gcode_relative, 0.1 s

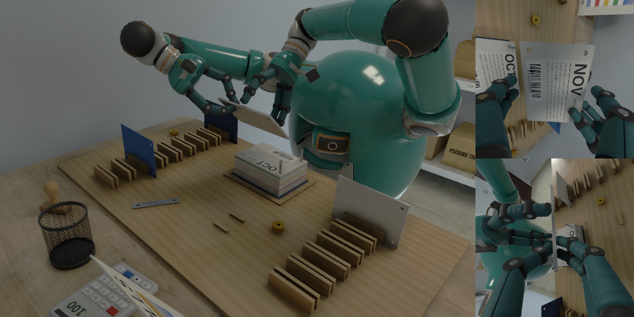R 426 -71 226, -53 64 -55, 73 1 -68, 0, tips 0 -8 145, 12 8 146, -12 7 146. L 383 -21 209, 70 3 -72, 72 2 70, 116, tips 0 67 145, 12 -66 147, -12 -66 146. Base. Camera 962 488 512, -62 -62 -48, -71 70 2

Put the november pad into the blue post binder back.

T2 G91 G1 X1.4 Y1.1 Z-0.4 A0.0 B0.0 C0.0 S97.9
T2 M100 (thumb) 0.0 -8.0 0.0
T2 M100 (index) 0.0 8.0 0.0
T2 M100 (middle) 0.0 7.0 0.0
